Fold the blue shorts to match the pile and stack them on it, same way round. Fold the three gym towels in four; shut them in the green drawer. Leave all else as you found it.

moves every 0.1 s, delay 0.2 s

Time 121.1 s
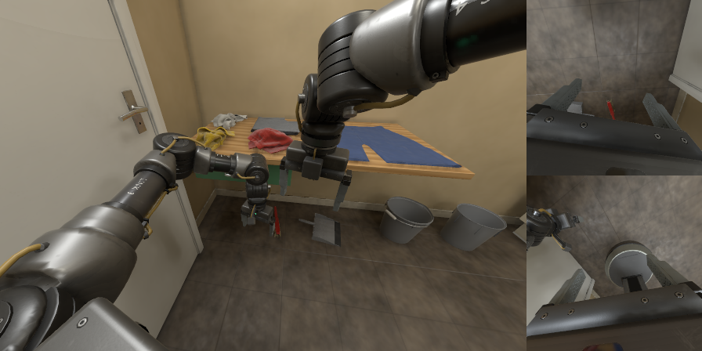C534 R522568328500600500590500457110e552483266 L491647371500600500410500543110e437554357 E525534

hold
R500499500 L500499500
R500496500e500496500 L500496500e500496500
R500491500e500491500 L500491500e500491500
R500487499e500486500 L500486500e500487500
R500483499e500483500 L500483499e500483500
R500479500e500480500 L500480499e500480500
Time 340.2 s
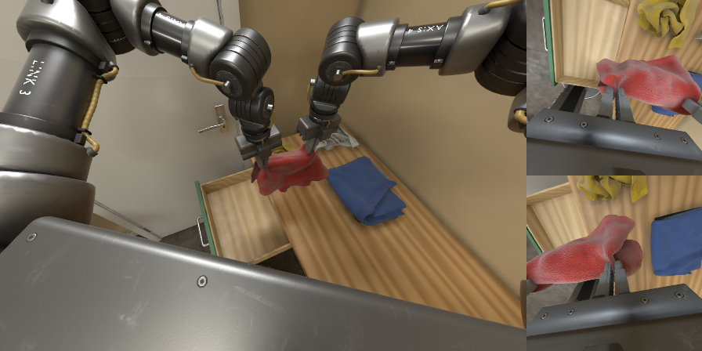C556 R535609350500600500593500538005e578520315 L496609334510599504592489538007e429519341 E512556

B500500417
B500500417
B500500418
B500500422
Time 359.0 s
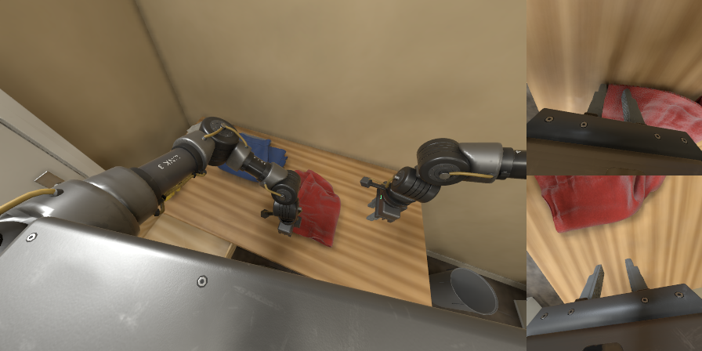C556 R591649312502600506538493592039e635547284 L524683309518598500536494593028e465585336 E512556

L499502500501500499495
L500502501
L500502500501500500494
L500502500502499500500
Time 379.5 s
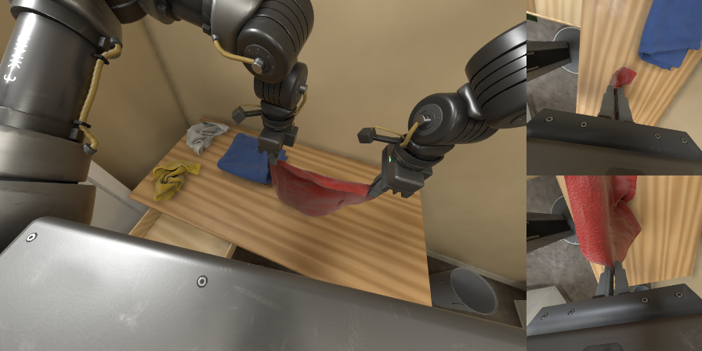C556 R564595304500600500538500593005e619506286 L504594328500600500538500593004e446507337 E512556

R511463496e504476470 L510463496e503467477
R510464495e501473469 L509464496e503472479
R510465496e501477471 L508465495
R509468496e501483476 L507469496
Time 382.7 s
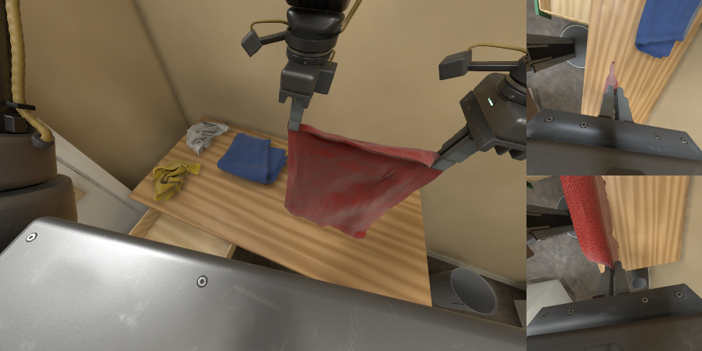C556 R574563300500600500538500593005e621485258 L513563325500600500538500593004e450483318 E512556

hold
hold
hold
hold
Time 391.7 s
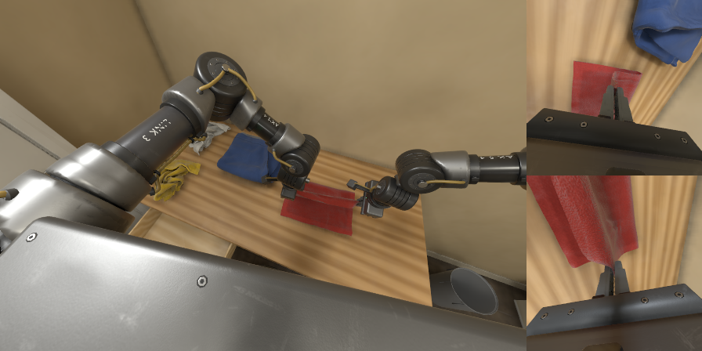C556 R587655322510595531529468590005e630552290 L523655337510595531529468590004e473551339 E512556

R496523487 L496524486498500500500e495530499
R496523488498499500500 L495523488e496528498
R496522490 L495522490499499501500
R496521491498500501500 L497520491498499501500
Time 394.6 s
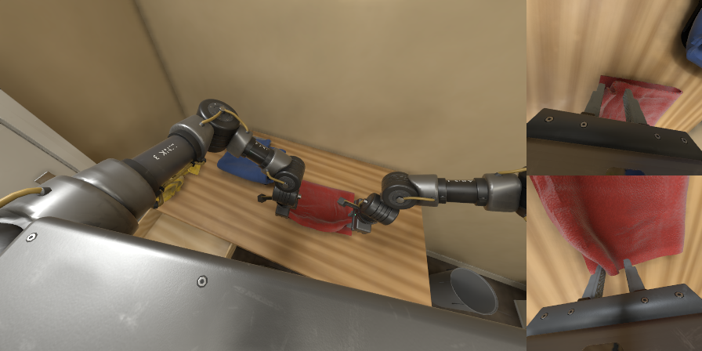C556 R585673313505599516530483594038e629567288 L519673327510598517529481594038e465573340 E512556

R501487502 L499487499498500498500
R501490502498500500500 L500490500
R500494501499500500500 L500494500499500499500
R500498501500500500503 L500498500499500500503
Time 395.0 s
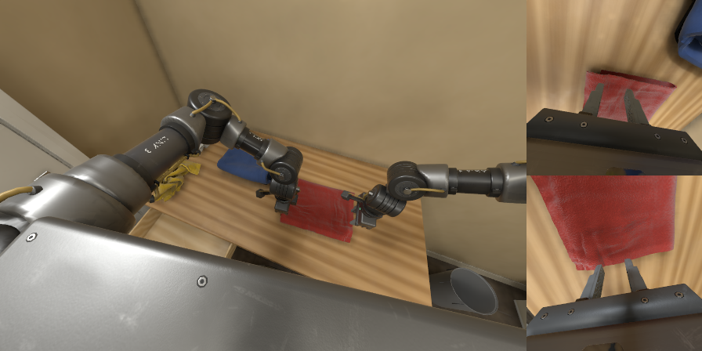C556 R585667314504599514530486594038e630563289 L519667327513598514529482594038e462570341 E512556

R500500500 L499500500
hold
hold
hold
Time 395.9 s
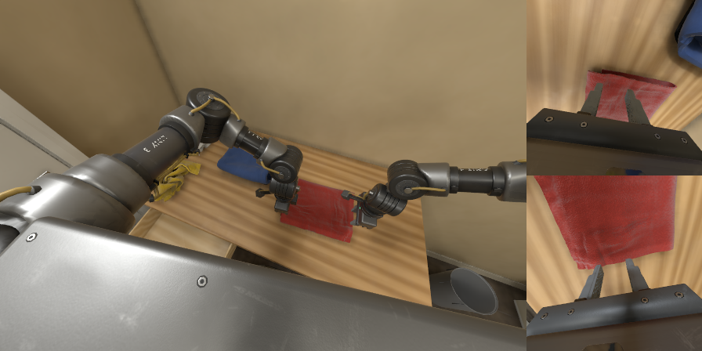C556 R584667313504599513530486594041e630562289 L519667326512598513529484594041e462569342 E512556

R494510479 L498510488498500503500e511504495
R494511479499500500500 L498510488498500504500e511504495
R494510479498500501500 L498510488498500504500
R493510480498500501497 L498510488498500504495
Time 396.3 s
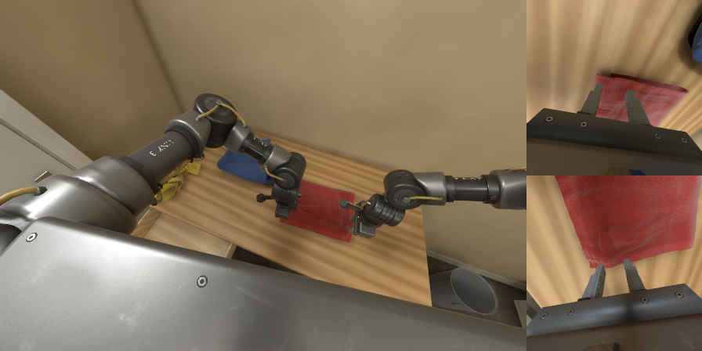C556 R582671305503599511530489595034e630566288 L518671322508599511529487595041e465572340 E512556

R494508483 L498508490
R495507486499500500500 L499507491499501502500
R497504492e498502502 L499504495
hold
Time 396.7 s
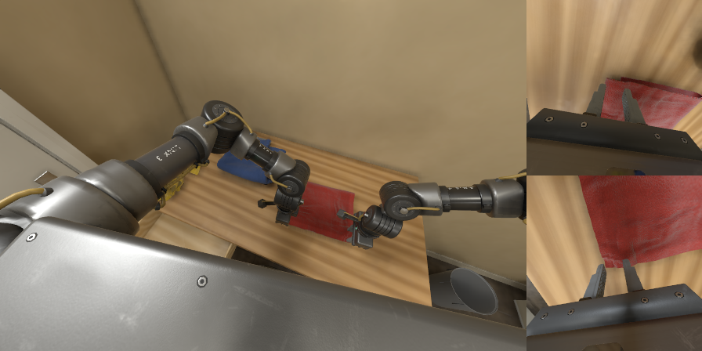C556 R580675298503600509530491595031e629571287 L517675317504600509530490595030e469575338 E512556

hold
hold
R501502500 L500502500
R501504500 L500504500
R500506500 L500506500
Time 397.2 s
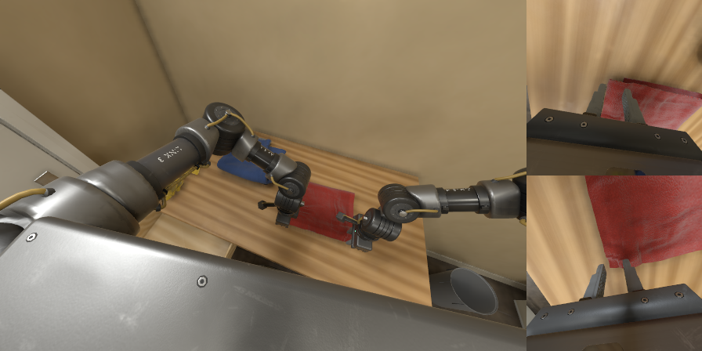C556 R579675296503600508530491595031e629571287 L517675316503600508531491595030e470576337 E512556

R500507501 L500507500
R500508501 L500508501500499500500
R500508501 L501508501
R500508501 L501508500
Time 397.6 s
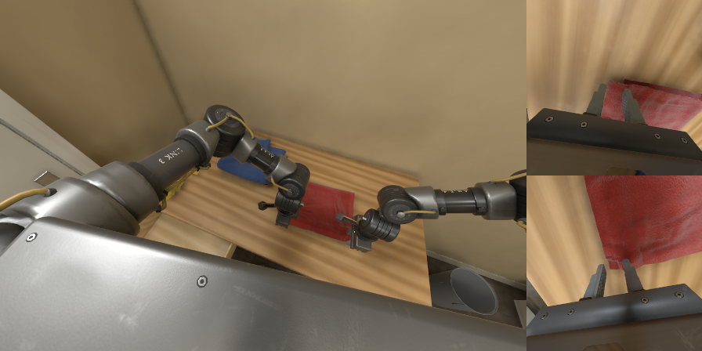C556 R579678296503600508531491595031e629573287 L517678317503600508531491595030e470578336 E512556

R500507501 L501508500
R500506500 L500507500
R500505500 L500505500
R500503500 L500503500
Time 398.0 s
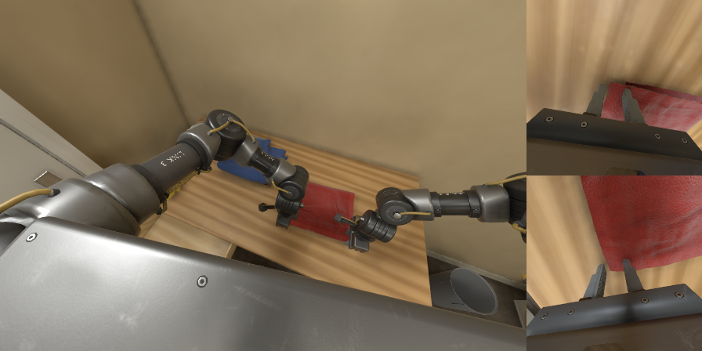C556 R579681297503600508530491595031e628575287 L517681317502600509530491595030e470580336 E512556

R500501500
hold
hold
R500501500
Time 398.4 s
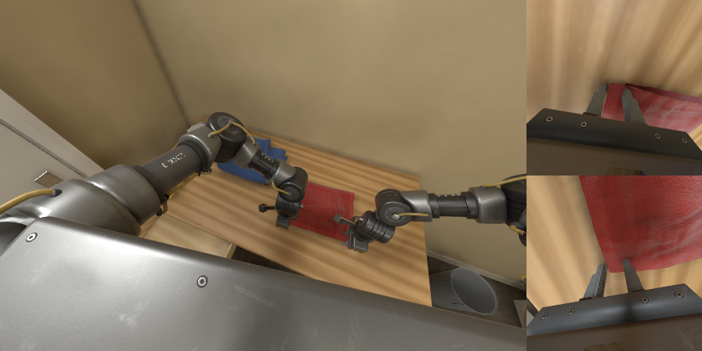C556 R579682297503600508530491595031e628576286 L518683317503600509530491595030e470581335 E512556

L500501500
hold
R500501500 L500502500
hold
hold
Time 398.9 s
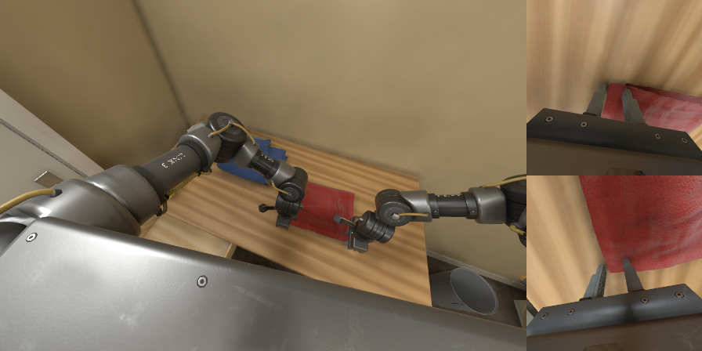C556 R580683297503600508530491595031e628576286 L518683317503600509530491595030e470581335 E512556

R500501500 L500501500
L500502500
hold
R500502500
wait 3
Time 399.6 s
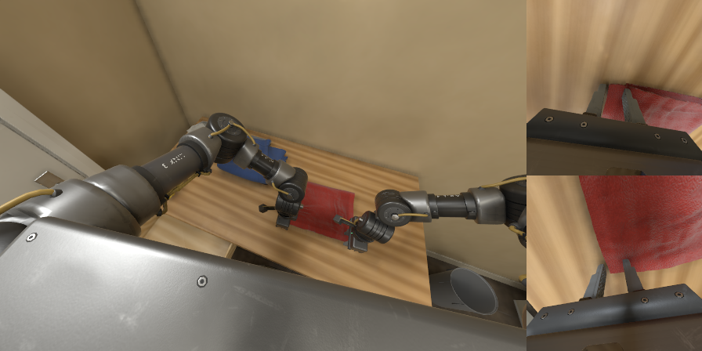C556 R580683297503600508530491595031e628577286 L518683317503600509530491595030e470581335 E512556

R500501501500500500495 L500501500500500500495
L500502501
R501501502500500500492 L501502502500501500490
R501501502501500500500 L501501502501501500500
R501502502501500500493 L500502501501500499493
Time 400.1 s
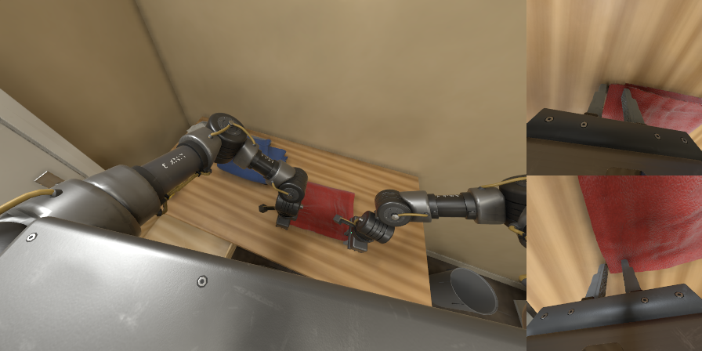C556 R580683297503600509530491595021e628577286 L518683318503600509530490595021e470581335 E512556

R501502502502500500500 L500502502502500499500
R501501501502500499496 L500502502502500500496
R501501502502500499500 L500502503502500500500
R501502502502500499494 L500502502502500499495
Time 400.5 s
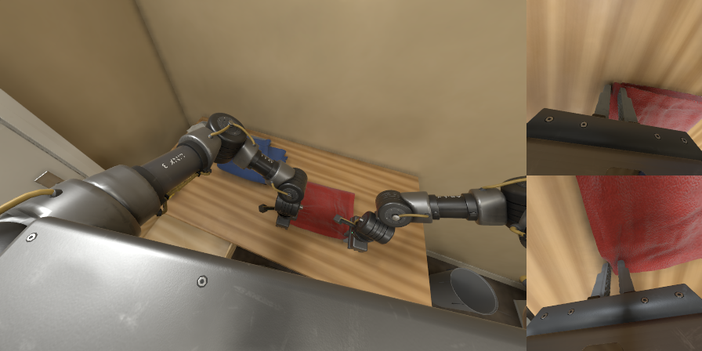C556 R580683298503599511530488595011e629577286 L518683318504599512530488594011e470581335 E512556

R501502502503500499494 L500502503503500499495
R501501501
L499501502
R501502501 L499501501501500500500
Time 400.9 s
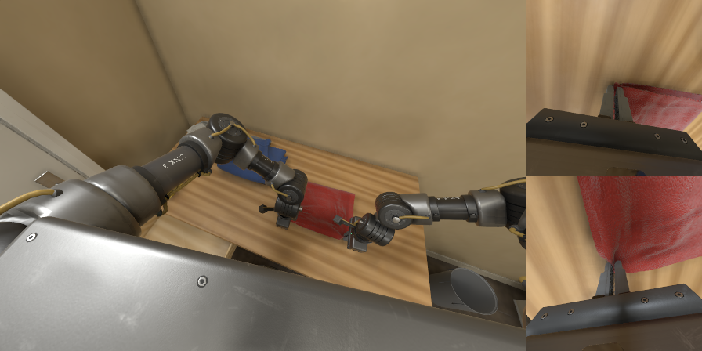C556 R580683299505599515530484594005e629578286 L519683319505599515530484594004e470581335 E512556

R501502501500500500490 L499502501
hold
L499502501
hold
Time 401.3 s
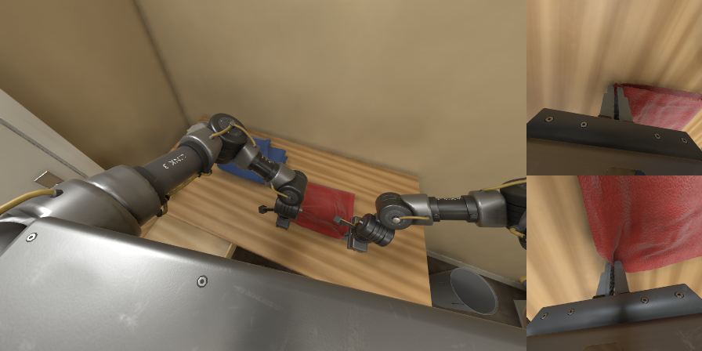C556 R580683299504599515530484594004e629578285 L519683319506599516531483594004e471581335 E512556

hold
R502497502501500499500 L499497503
R502492505 L500492505501499500500
R503487507502501499500 L501487507502499500500
R503483508503501499500 L501483508503500500500
R503479510504500498500 L502478509503500499500
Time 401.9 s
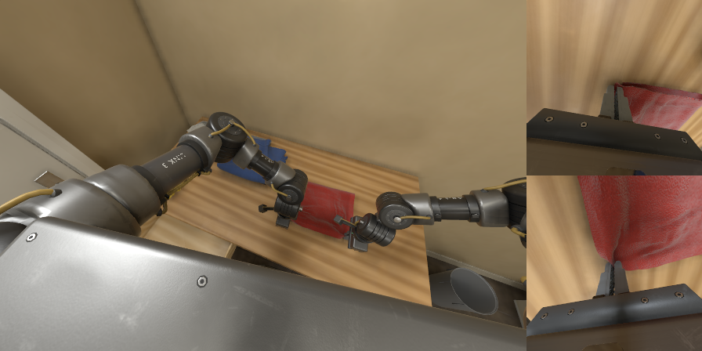C556 R580681300505599516529483594004e629577285 L518682320506598517530483594003e470580335 E512556

R504475512504500498500 L502475511503499499500
R504472515504500498500 L503472515503499499500
R505470518503500499500e502475505 L504471518503500500500
R507468522503500499500e500470506 L506469521503500500500
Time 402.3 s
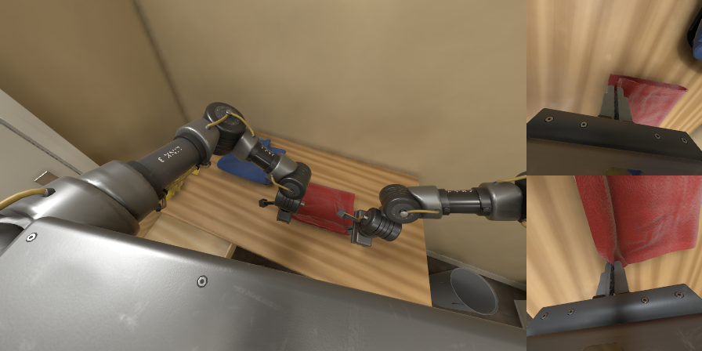C556 R582673304507598521530478593004e630571286 L519673323507598520529478593003e470574337 E512556

R508467524e502471503 L507468524
R509467527502500499500e502471502 L508467527502500499500
R509468529502501499500e501474501 L508467530502500499500
R510469532503500499500e502476499 L509469533503500499500
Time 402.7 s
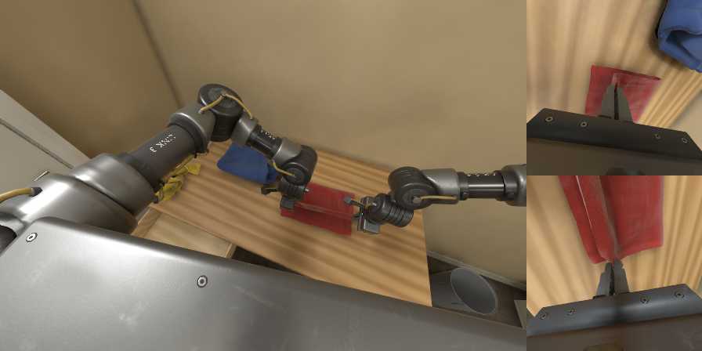C556 R584660312508597525529474592004e631560288 L522660332507597524529475592003e470564340 E512556

R511470535503500499500e501478500 L511471536503500500500e500474501
R512473536504500498500e499480501 L511474537504500500500
R512475538504500498500 L512475538504500499500
R512479538504500499500 L511480537504500499500
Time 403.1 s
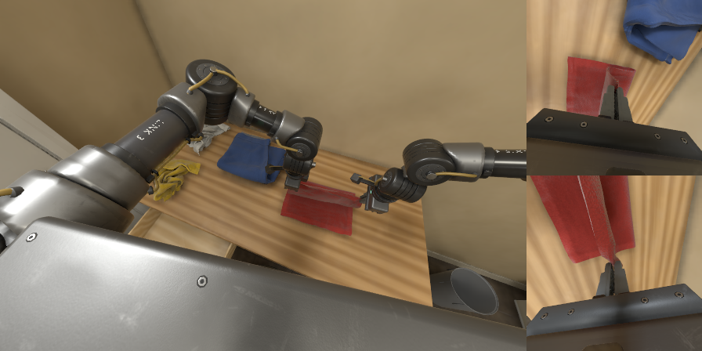C556 R589647325509596528529471591004e632549288 L526647345509596527529472591003e468553341 E512556

R511482536504500499500 L510482536504500499500
R511486534504500499500 L510486534503500499500
R510490531503500498500 L510490531503500499500
R509492529503500499500 L509493529503500499500
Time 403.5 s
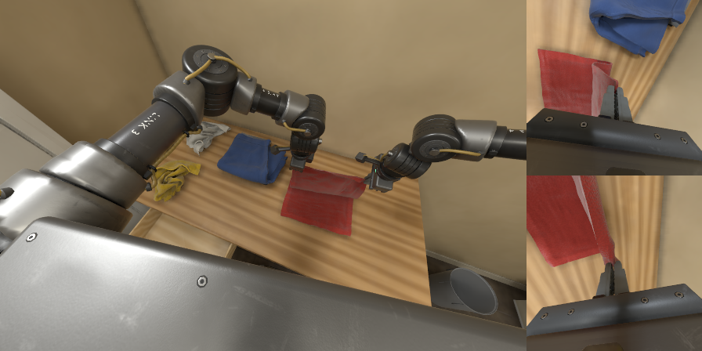C556 R593639341510594532529466590004e631544288 L531639360510594532528466590003e469548341 E512556

R508494527503500499500 L507495527503500499500
R508495523503500499500e495498505 L506495524503500499500
R507496520503500499500e495498505 L506496521503500499500
R506496517e496499504 L505496517
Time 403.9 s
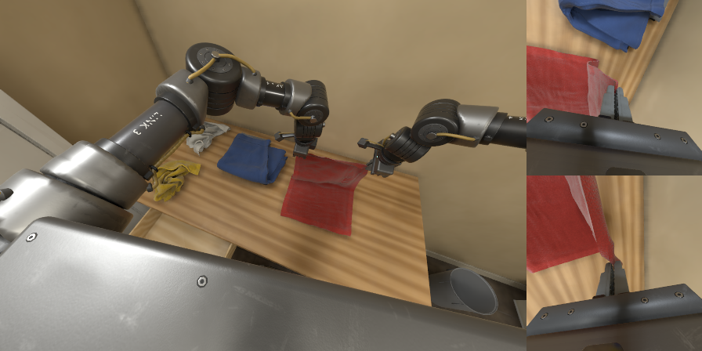C556 R597635353512593536528462588004e629544291 L535636373511593535528463589003e471547340 E512556

R504496513502500499500e497500503 L504497513
R502498507e498500502 L502499507501500500500
R501499502e499499501
hold
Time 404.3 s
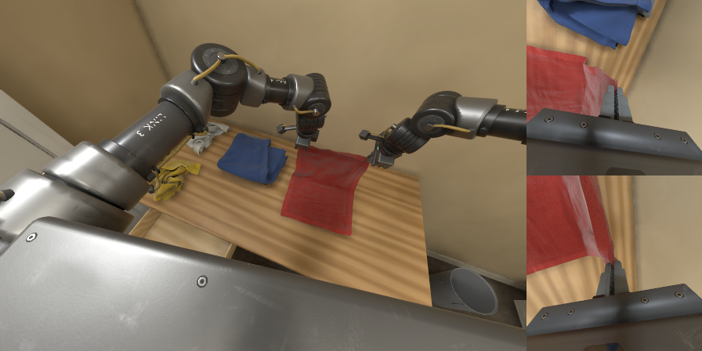C556 R600633361513591539528459587004e627543292 L537634380512592538528460588003e474547339 E512556

L499499500
hold
hold
hold
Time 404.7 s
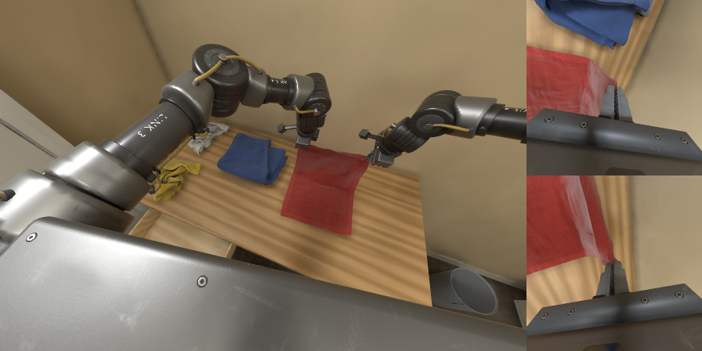C556 R600633361513591539528459587004e627542293 L537633381512592538528460587003e474547339 E512556

hold
hold
hold
hold
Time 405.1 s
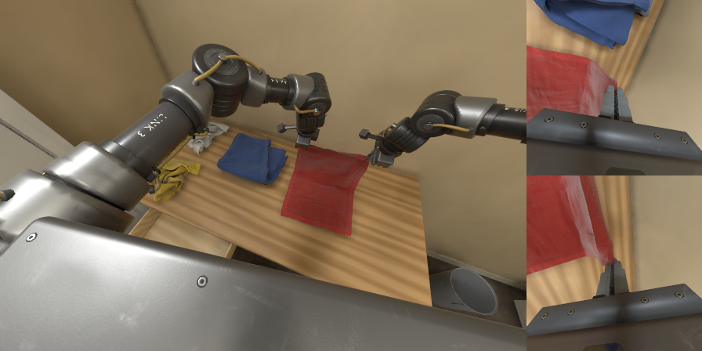C556 R600633361513591539528459587004e627542292 L537633381512592538528460587003e474547339 E512556

hold
hold
hold
hold
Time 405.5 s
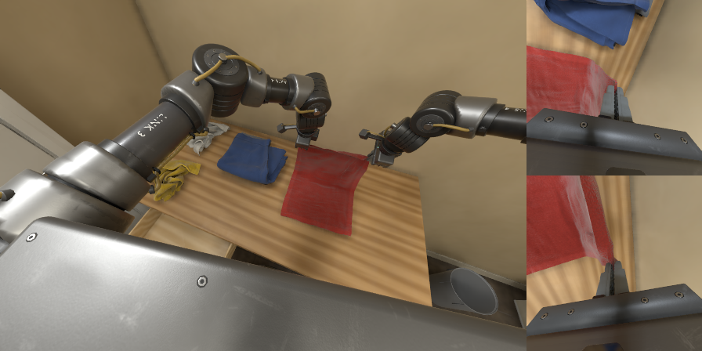C556 R600633361513591539528459587004e627542292 L537633381512592538528460587003e474547339 E512556

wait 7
R498501494500500500500 L498501494
R496502488 L496502487
R495503481499500501500 L493503481499500501500e494495502
R494504477 L491503477
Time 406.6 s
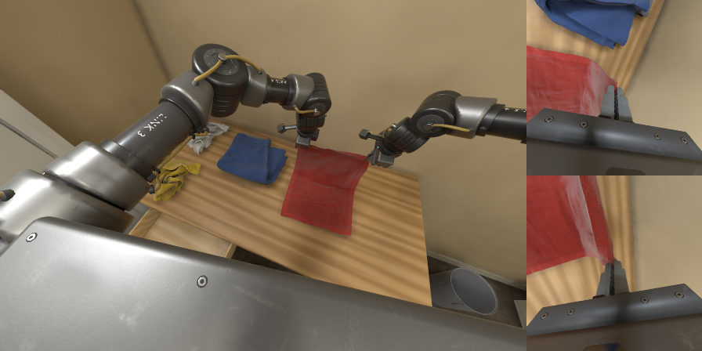C556 R599633359513591539528459587004e628542292 L537634379512592538528460587003e473547339 E512556

R493505473498500500500 L490504474
R492506471498500500500e505498495 L490505471499500500500
R490509470498500501500 L489508470498500501500
R490510470498500501500 L489509470498499501500
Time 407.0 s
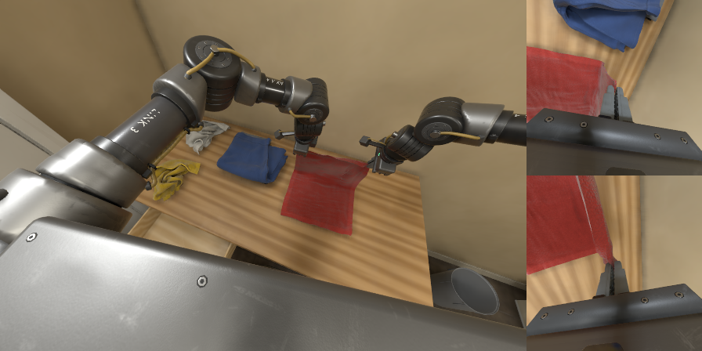C556 R596634350512592537528461588004e630542289 L533634370512592538528461588003e469545341 E512556

R491513470 L490512470498500501500
R493513471498500500500 L491513471498500501500
R492515472498500501500 L492515473498500501500
R492516474498500501500 L491516474498500501500
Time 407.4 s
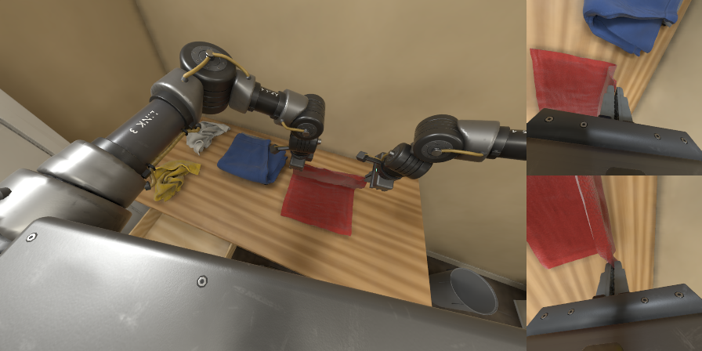C556 R593639339511593535528463588004e632545288 L530639359511593535528463589003e468548341 E512556

R492517476498500500500 L492518476498500501500
R492519477497500500500e498511504 L492520477497500501500
R493521478497500501500e498511502 L493521479497500501500
R494522479497500501500 L493522480497500501500
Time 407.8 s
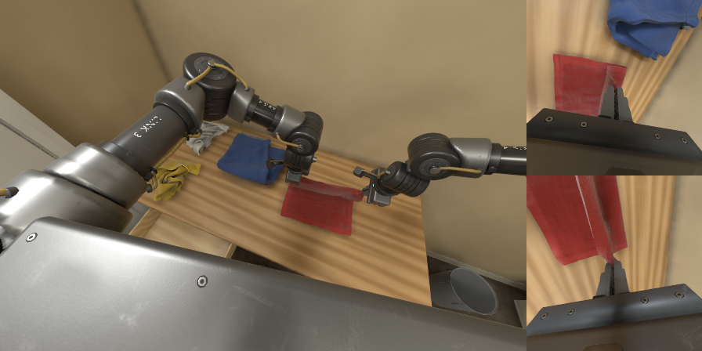C556 R590646328510594533529466589004e633550287 L526645348510594533528465589003e468552342 E512556

R494523480497500501500 L494523480497500501500
R494523482 L494523482498500501500
R495523484498500501500 L494523484498500502500
R496523485497500501500 L495523485497500501500e504514496
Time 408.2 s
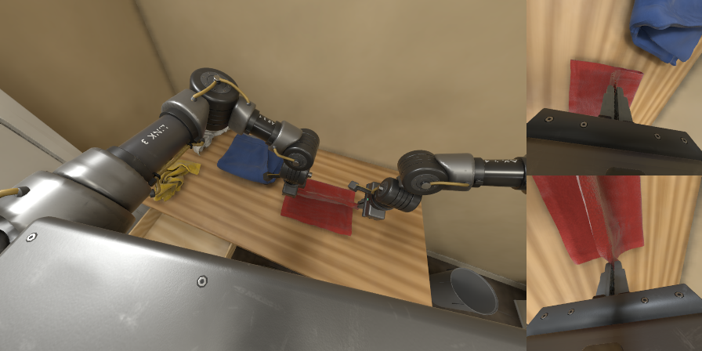C556 R587654320509595529529470591004e632555288 L524654339509595529529470591003e468559341 E512556

R496523487497500501500 L496523487497500501500e503515496
R496523488497500501500 L496523488497500501500
R497522489497500501500 L496522490497500501500
R497520490497500501500 L496521491497499501500
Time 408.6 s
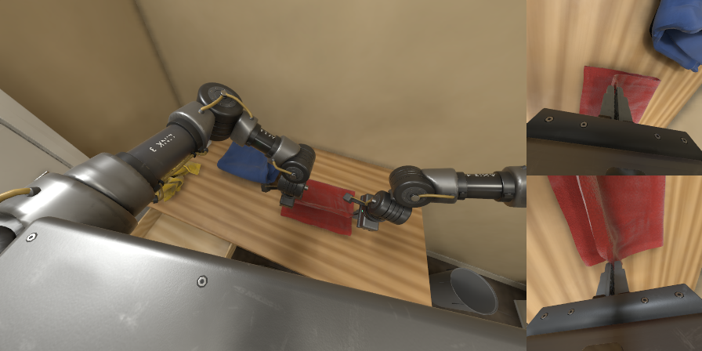C556 R585666313508596525530474592004e631565287 L522665333508597525529474592003e470568339 E512556

R497519492497500501500 L497519492498499501500
R498518493497500501500 L498518493498500501500
R499516494 L498516495498500501500
R498514495498500501500 L498514496498500501500
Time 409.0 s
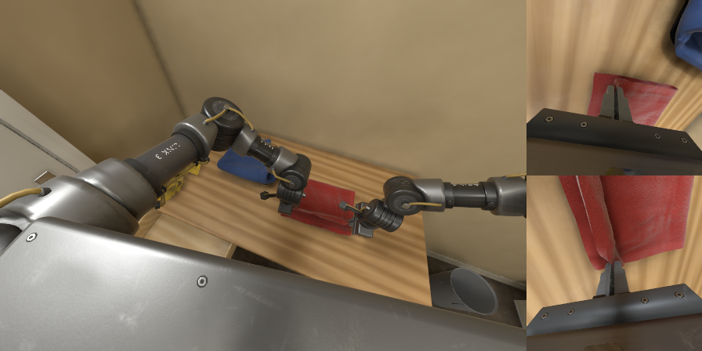C556 R584673309507597522530477593004e631570286 L520673329506597522529477593003e470573338 E512556

R499511497498500500500 L498511496
R499509497e497503503 L498509497499500500500
R499505498 L499505499
hold
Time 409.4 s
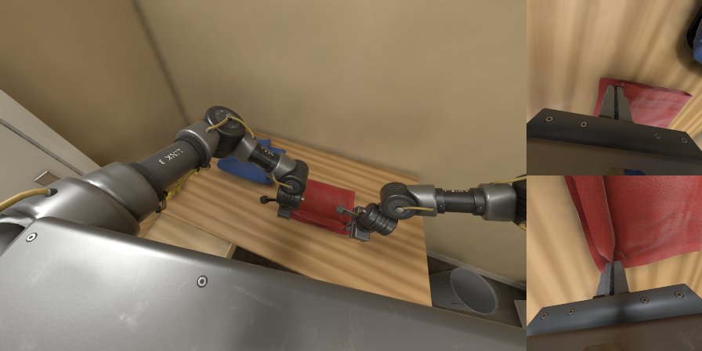C556 R583680307506598519530480593004e629574286 L520679327505598519529480593003e469579336 E512556

hold
hold
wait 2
R501499501
hold
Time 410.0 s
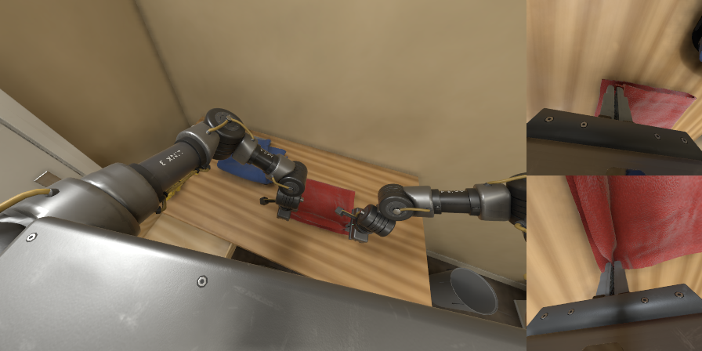C556 R583680307506598519530480593004e629574286 L520680327506598519529480594003e469579336 E512556

hold
hold
R500500500499500500510 L500501500500500500504
R500500500499500500508 L500501500499500500509
R500500500 L499500500
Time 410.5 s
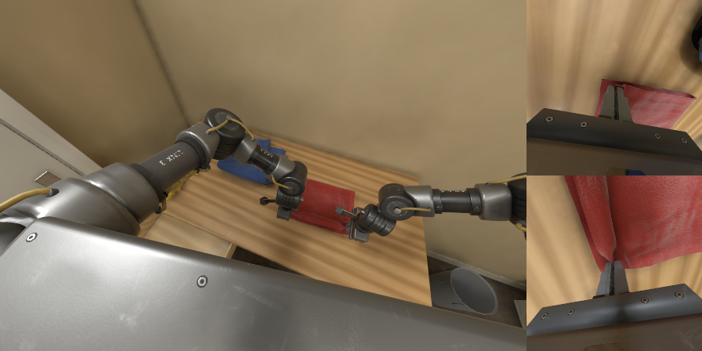C556 R583680307506598518530481593004e629574286 L520680327506598519529480594003e469579336 E512556

R500500499500500500514 L499500500500500500516
R500498500 L500498499500501500500
R500495500499500501517 L500496499499501500505
R500491502498500501500 L500491499499500499500
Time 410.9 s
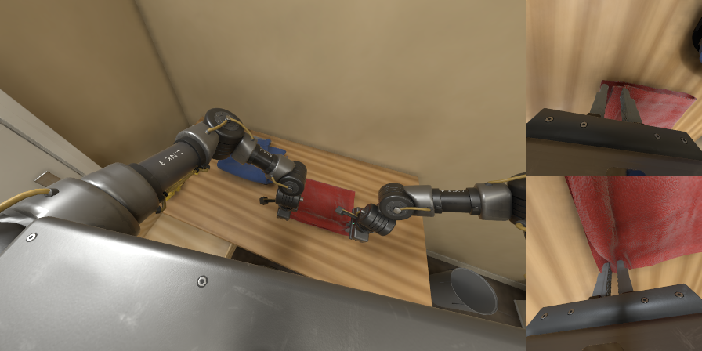C556 R583680307506598518530481594012e629574286 L519680327506598518529481594023e469579336 E512556

R501487503497500501505 L499487499498500498506
R500484504497500501500 L500484500498500497500e491486508
R501482504496500501504 L500482499497500496504
R501483503496500501500 L500483499497500497500
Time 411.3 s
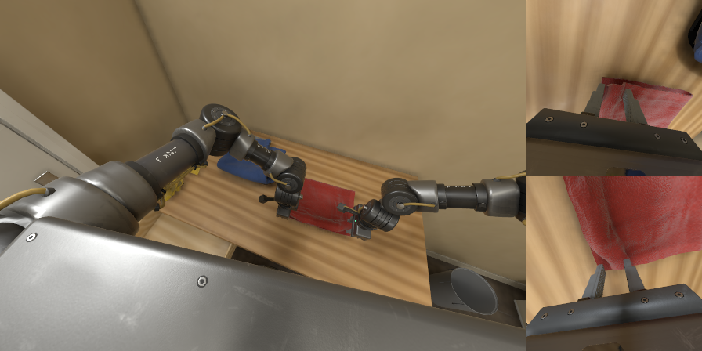C556 R583675308504599515530485594034e630570287 L519675327508598516530482594034e466575338 E512556

R501484503497500501500 L500484499498500498500
R501487503498500501500 L500487499498500498500
R501490503498500500500 L500490499
L499494500
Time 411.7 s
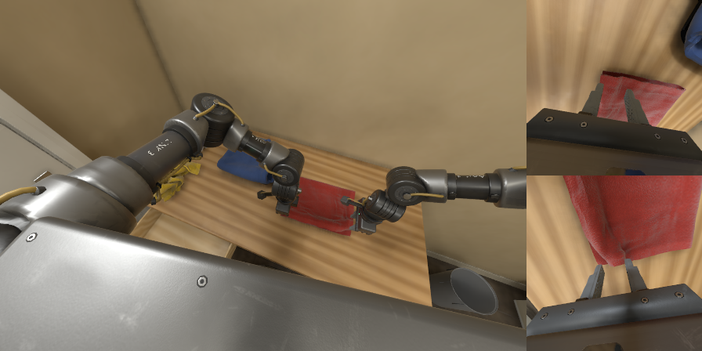C556 R584669309503599511530489595038e631566287 L520669326512598513529484594038e464572340 E512556

R499498501500500500503
hold
hold
hold
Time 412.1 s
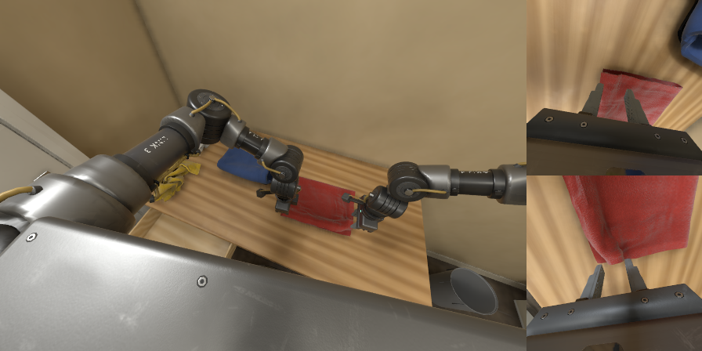C556 R584667310503599510530490595038e631563288 L519667326513598512529485595038e462570341 E512556

hold
hold
R498500508499501500500 L505500498499500499503
R497499516498501501500 L510500496499501498500
R495499524497501501500 L514500494499501497500
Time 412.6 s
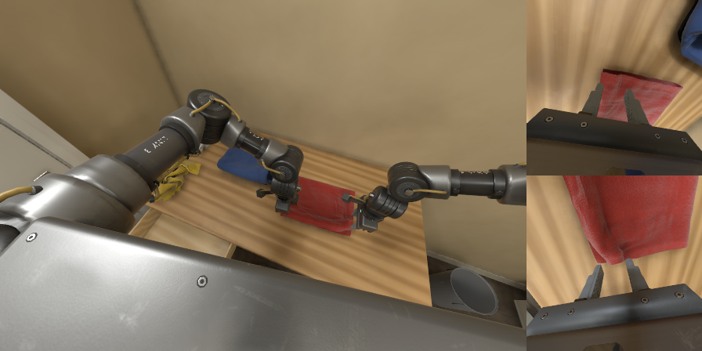C556 R584667310503600509530490595041e630563288 L519667326513598512529485595038e462570341 E512556

R494499529496501501500e484495517 L517500493498501496504
R492498535495501501500e479494521 L521500491497502495500
R491498538495502502500e476495522 L523500491497502495500
R490499539495502502500e474500521 L524500490497502495500
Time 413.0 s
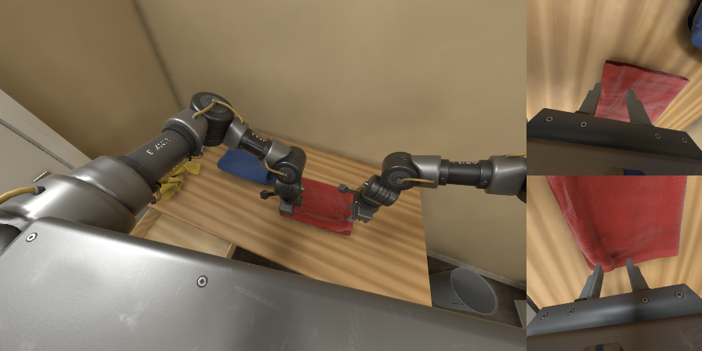C556 R582667319502600505532494595041e626563293 L525667324516598510529486594044e464571341 E512556

R490500538495502502500e471502522 L524501490497502494500
R489503535496501501500 L524503491497501495500
R488506532497500501500 L522506493497501496503
R487509528498500501500 L521506494497501496500
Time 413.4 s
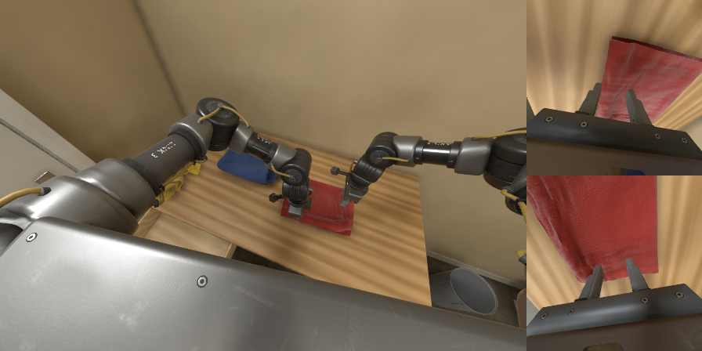C556 R579667335499600497534503594041e615562302 L534668320524597505531488594044e467574339 E512556

R487510526498500501500 L520508494497501496500
R487510523498500500500 L519508494498500496500e508508494
R488510522498500500500 L518508494498500496500e508507494
R489509520 L516507495498500496500
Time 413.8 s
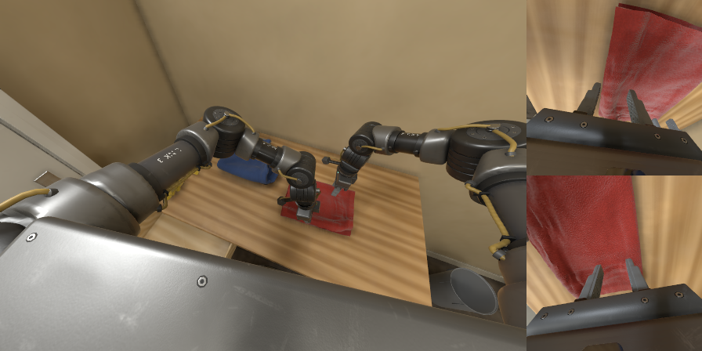C556 R574670347497600493534507594041e602566309 L543670317529596500532490594047e470578336 E512556

R490508518499500501500 L515506496498500497500
R491507515 L513505497499500498500
R494506512499500500500 L510504497499500498500
R497503506 L505502499
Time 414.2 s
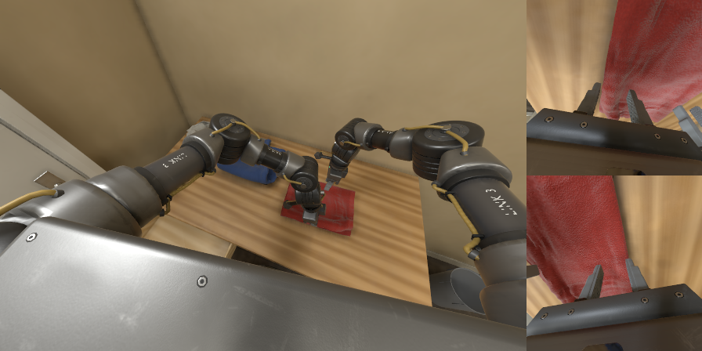C556 R569674355497599491534510593041e589570314 L550673315534594497531491595047e474581333 E512556

R498501502
hold
hold
hold
